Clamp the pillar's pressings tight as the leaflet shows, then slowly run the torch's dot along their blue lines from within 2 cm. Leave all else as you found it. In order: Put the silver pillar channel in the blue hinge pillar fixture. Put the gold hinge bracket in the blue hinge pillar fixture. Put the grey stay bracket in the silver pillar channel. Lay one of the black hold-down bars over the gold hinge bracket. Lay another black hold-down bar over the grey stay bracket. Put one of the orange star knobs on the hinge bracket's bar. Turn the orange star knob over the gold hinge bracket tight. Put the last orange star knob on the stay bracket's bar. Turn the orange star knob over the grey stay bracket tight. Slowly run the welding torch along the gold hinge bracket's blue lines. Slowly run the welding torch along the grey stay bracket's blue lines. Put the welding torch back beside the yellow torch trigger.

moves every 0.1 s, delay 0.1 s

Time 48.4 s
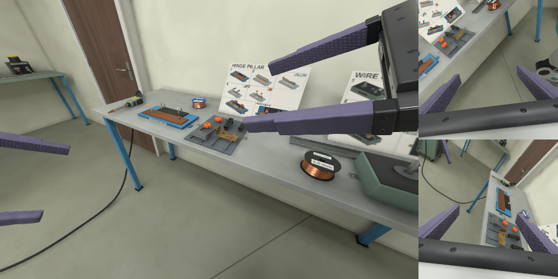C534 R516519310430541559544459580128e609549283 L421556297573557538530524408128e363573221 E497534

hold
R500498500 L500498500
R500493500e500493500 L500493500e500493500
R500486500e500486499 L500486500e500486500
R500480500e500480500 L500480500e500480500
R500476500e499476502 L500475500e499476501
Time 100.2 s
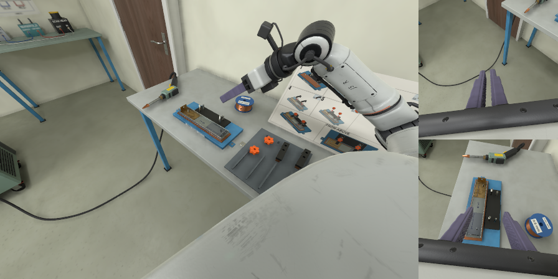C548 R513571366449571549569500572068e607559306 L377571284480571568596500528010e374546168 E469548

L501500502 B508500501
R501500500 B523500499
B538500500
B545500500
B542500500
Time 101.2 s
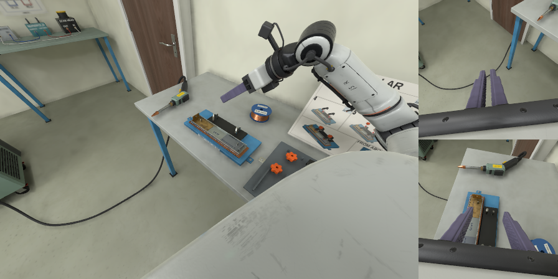C548 R513571366449571549569500572068e607559305 L377571284480571568596500528010e373547169 E469548

R500501502 B500500470
R501500500 B501500461
L501499500 B501500453
R501501500500501500500 L501500501 B501500446
B501500440
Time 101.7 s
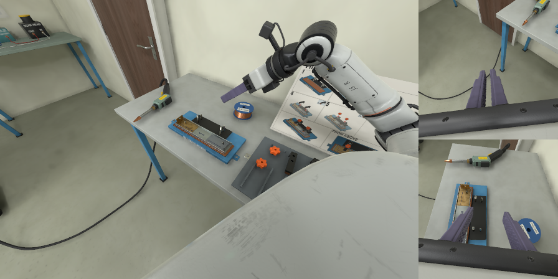C548 R514571366449571549569500572068e607559305 L377571284480571568596500528010e373547170 E469548

B501500434
B501500429
L500499501 B501500426
L500500501500501500500 B502500423
B502500422
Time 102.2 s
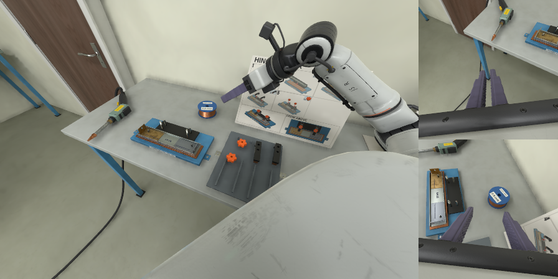C548 R514571366449571549570500572068e607560305 L377571285480571568596500528010e373547170 E469548

R501500500 L500500500 B501500421
B500500422
B501500424
B501500427
B501500431
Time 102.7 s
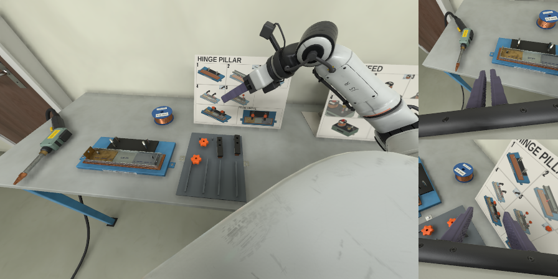C548 R514571366449571549570500572068e607560305 L377571285481571568596500527010e373547170 E469548

B501500436
R500500500 L500499499 B501500441
R499500500 B501500448
B501500455
B500500463
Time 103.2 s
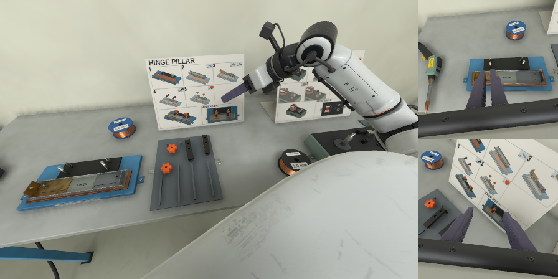C548 R514571366449571549570500572068e609560303 L377571285481571568596500527010e372547172 E469548

R499500500 B500500472
L500500499 B500500481
B500500490
R499500500 L499500499
hold
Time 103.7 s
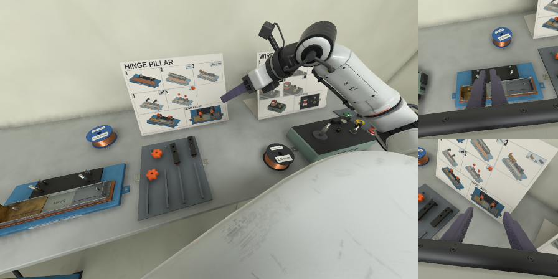C548 R513571366449571549570500572068e607559305 L377571284481571568596500527010e373547169 E469548

hold
L500500500500499500500
hold
hold
hold
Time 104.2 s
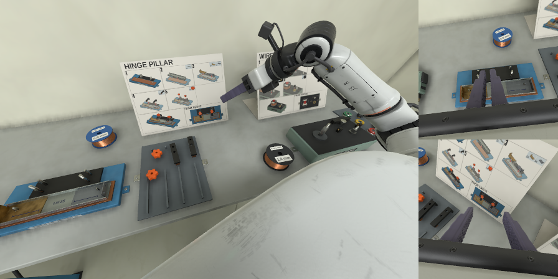C548 R513571366449571549570500572068e607559305 L377571284480571568596500528010e373547169 E469548

L500500500 E509500
E532500
E564500
E595500
E614500
E617500
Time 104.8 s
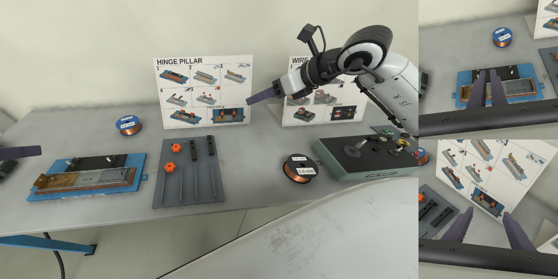C548 R544571358462571560584500554068e621559278 L392571310496571570600500505010e362547199 E482548

E603500
E572500
hold
hold
hold
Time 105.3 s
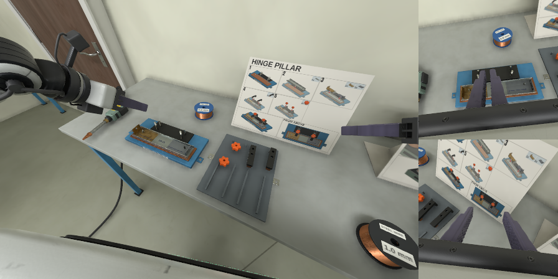C548 R599571319495571570600500507068e628559211 L442571349530571564590500457010e363547266 E511548

hold
hold
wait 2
L513505504500500500524
L527510506500499500500
L538514503
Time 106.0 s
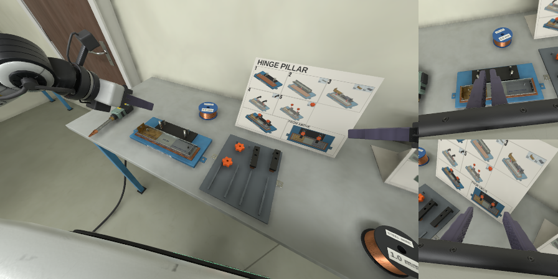C548 R600571318496571571600500505068e628559209 L447571351532571563589500455010e365549271 E512548

L545515497500499500500
L549515492
L549515489501499500500
L549516488
L548515486500499500500
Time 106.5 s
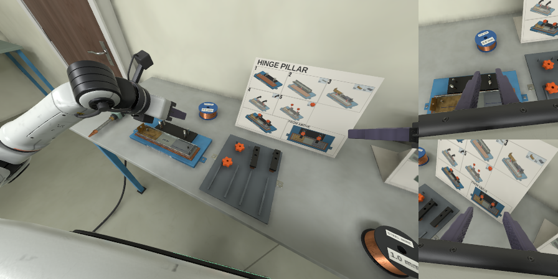C548 R600571318497571570600500505068e627559209 L471580348530571564590500457034e385565291 E512548

L548514484
L547514482500499499500e545507520
L547513480500498499500e541491523
L546512478e541483523
L544511475e543480520
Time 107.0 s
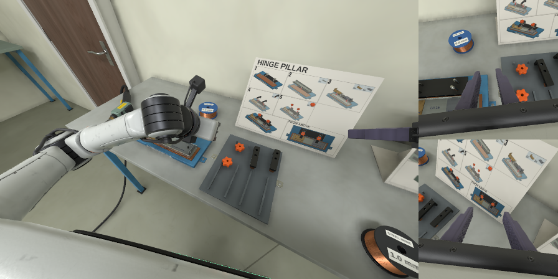C548 R600571318497571570600500505068e628559209 L498588339529570565591500460034e410570305 E512548

L543511473500499500500e546477518
L542512472e549476514
L542513472e549476509
L540519476499500499500e546477504
L536524482499499499500e542480500
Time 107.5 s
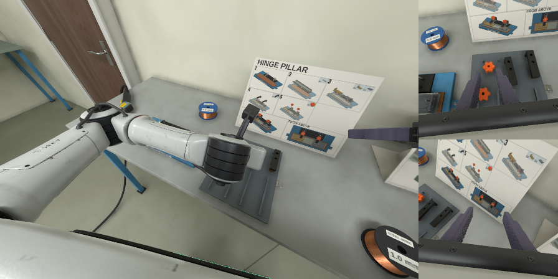C548 R600571318497571570600500505068e627559209 L522594324527570566592501461034e437558314 E512548

L527522488e532484498
L518516493e520489498
L508508496e508495499
hold
L500500500
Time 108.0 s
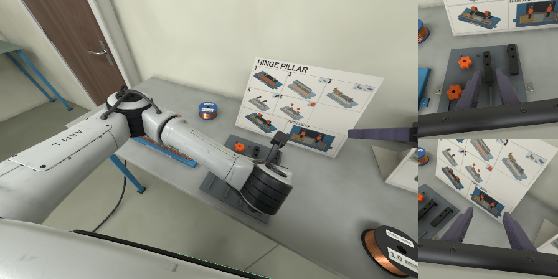C548 R600571318496571571600500505068e627559209 L535604318527570566593500463034e453550313 E512548

hold
L500501501
L501505504
L503510509
L503511510
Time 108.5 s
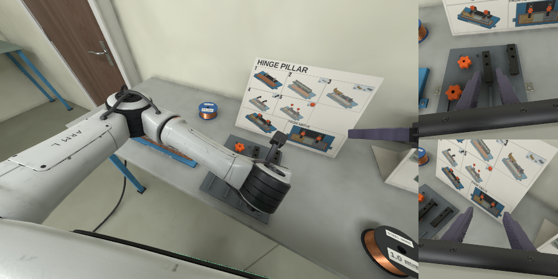C548 R600571318496571571600500505068e627559209 L535605319527570566593499462034e453551313 E512548

L503510509
L503509509
L504509509
L504509508
L503508507
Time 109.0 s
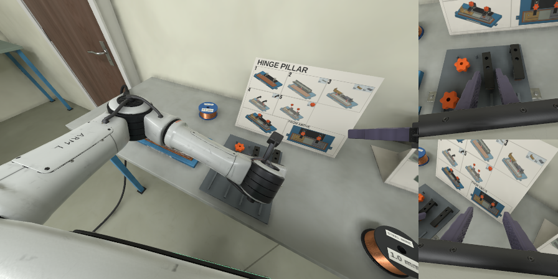C548 R600571318496571571600500505068e627559209 L537611325527570566593500462034e452553313 E512548

L501505504
hold
L500500500
L500499500500500500466
hold
L500500500
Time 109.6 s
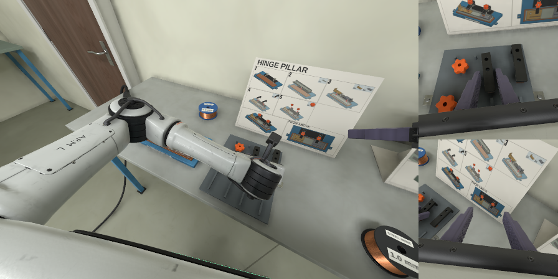C548 R600571318496571571600500505068e627559209 L538613326527570566593500462034e452554313 E512548

hold
hold
hold
hold
hold
L500492500
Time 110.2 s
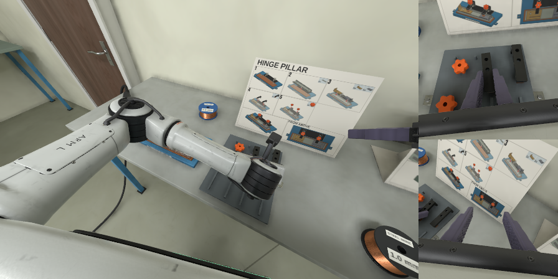C548 R600571318496571571600500505068e627559209 L538613326527570566593500462022e452554313 E512548

L500483500
L501477501
L501476500
L500479500
L500486500
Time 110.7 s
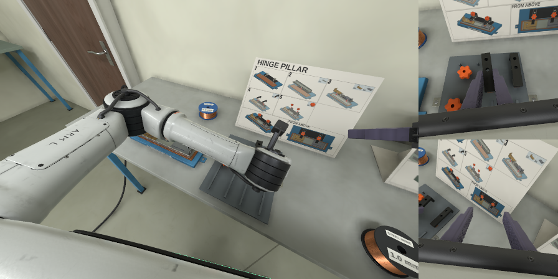C548 R600571318496571571600500505068e627559209 L538603326527571565593499462022e452550313 E512548

L500492500
hold
hold
hold
L491492504
L480483508e480486505
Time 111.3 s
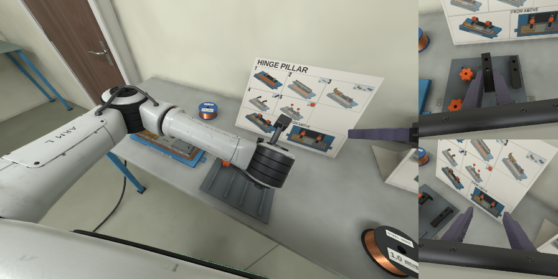C548 R600571318496571571600500505068e627559209 L538601326527570566593500462022e452548314 E512548

L469480512500501500500
L462483515
L457490518499501501500
L455495519499501501500
L454498518500501501500
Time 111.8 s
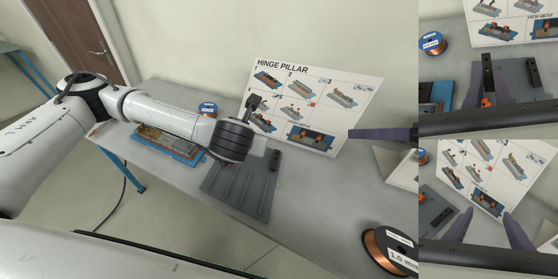C548 R600571318496571571600500505068e627559209 L520592334528571564592500460022e431542316 E512548

L454500518500501501500e447496488
L454500518e447494484
L454499518499501501500
L454499519
L454499519
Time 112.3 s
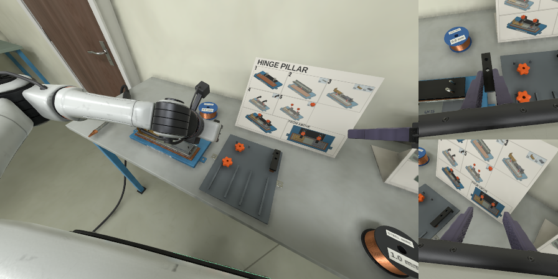C548 R600571318496571571600500505068e627559209 L495592344529572563591500458022e400540308 E512548

L454500518499501500500
L454500518e460495467
L454500518500501501500
L454500518
L454500519499501501500
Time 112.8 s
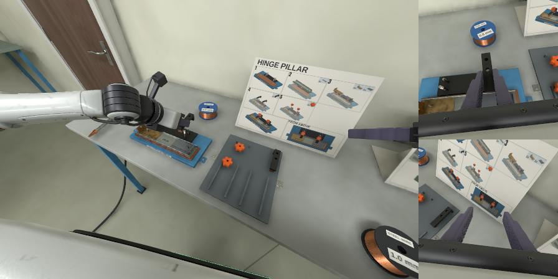C548 R600570318496571571600500505068e627559209 L471592353530573561590500456022e377539291 E512548

L454501519
L456505517
L460510515500501501500
L470512512
L480510508
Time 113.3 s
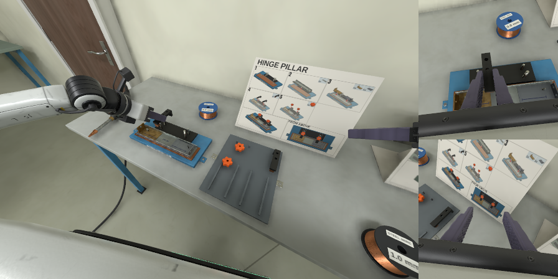C548 R600571318496571571600500505068e627559209 L444595364530575559589500454022e366539276 E512548

L490505503
hold
hold
L501499500
hold
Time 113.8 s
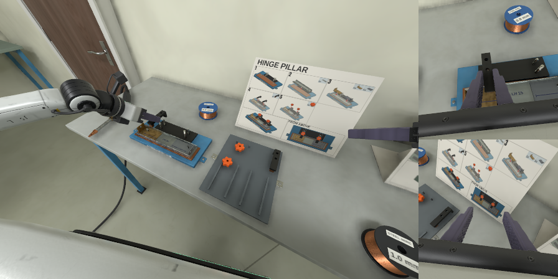C548 R600571318496571571600500505068e627559209 L439598366530575559589501454022e365540273 E512548

hold
L500500500
L500503500500501499500
L500505500
L500505500
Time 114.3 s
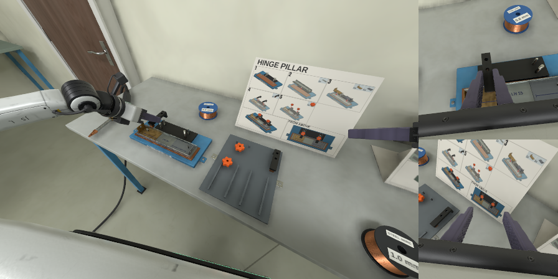C548 R600571318496571571600500505068e627559209 L439599366531575559588500453022e365540274 E512548

L500504499
L500504499
L500505500
L500505500
L500504500
